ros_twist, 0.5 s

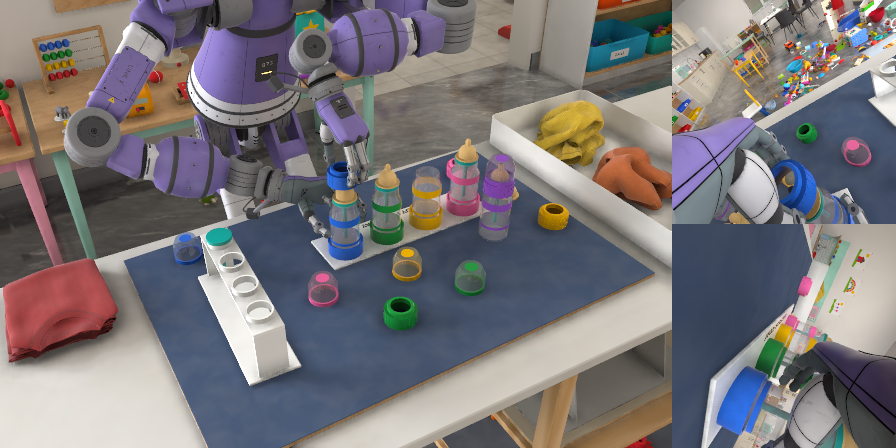R 451 -32 74, 95 17 -28, -18 98 0, 70, tips 15 4 124, 24 89 125, 6 89 126, -10 40 66. L 460 -32 195, 0 0 -100, -99 -17 0, 51, tips 15 -13 125, 24 -80 125, 6 -79 126, -10 -43 56. Base. Camera 1401 -518 841, -73 36 -58, 47 88 -4

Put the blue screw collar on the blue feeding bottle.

right_twist: {linear: {x: 0.004, y: 0.003, z: 0.000}, angular: {x: 0.00, y: 0.00, z: 0.00}}
right_gripper: {position: 0.046}
right_thumb: {thumb_x: 0.002, thumb_y: 0.027, thumb_z: -0.001}
right_index: {index_x: -0.002, index_y: -0.015, index_z: 0.000}
right_middle: {middle_x: 0.000, middle_y: -0.014, middle_z: -0.003}
right_ring: {ring_x: 0.000, ring_y: 0.000, ring_z: -0.006}
left_twist: {linear: {x: 0.000, y: 0.000, z: -0.082}, angular: {x: 0.00, y: 0.00, z: 0.00}}
left_gripper: {position: 0.037}
left_thumb: {thumb_x: 0.000, thumb_y: 0.000, thumb_z: 0.000}
left_index: {index_x: 0.000, index_y: 0.000, index_z: 0.000}
left_middle: {middle_x: 0.000, middle_y: 0.000, middle_z: 0.000}
left_ring: {ring_x: 0.000, ring_y: 0.000, ring_z: 0.000}
cmd_vel: {linear: {x: 0.000, y: 0.000}, angular: {z: 0.000}}
